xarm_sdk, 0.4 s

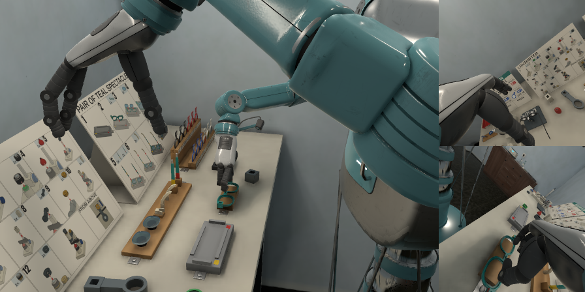R 394 -225 803, 0 1 -100, 17 99 0, 22, tips 17 21 106, 17 73 107, 6 44 75. L 529 294 1178, 0 0 -100, -100 0 0, 96, tips 15 12 123, 21 -106 124, 4 -106 125. Base. Camera 383 766 1361, 3 -91 -41, -100 -4 1
right.set_servo_cartesian([394.1, -224.7, 803.2, 179.7, -0.2, 170.1])
right.set_gripper_position(198)
right.move_thumb(16.7, 20.8, 106.4)
right.move_index(16.5, 72.8, 107.5)
right.move_middle(5.9, 43.6, 74.6)
left.set_servo_cartesian([529.4, 294.1, 1177.6, 180.0, 0.0, -89.9])
left.set_gripper_position(850)
left.move_thumb(15.2, 12.0, 123.1)
left.move_index(21.2, -105.7, 124.2)
left.move_middle(4.1, -106.2, 125.3)
base.move(0.0, 0.0, 0.0)

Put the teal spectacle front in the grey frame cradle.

right.set_servo_cartesian([393.8, -223.5, 794.0, 179.8, 0.1, 170.0])
right.move_thumb(16.3, 20.3, 106.6)
right.move_index(16.3, 72.3, 107.5)
right.move_middle(6.4, 43.5, 74.6)
left.set_servo_cartesian([529.5, 294.2, 1177.4, 180.0, 0.0, -89.9])
base.move(-0.2, 0.2, 0.0)
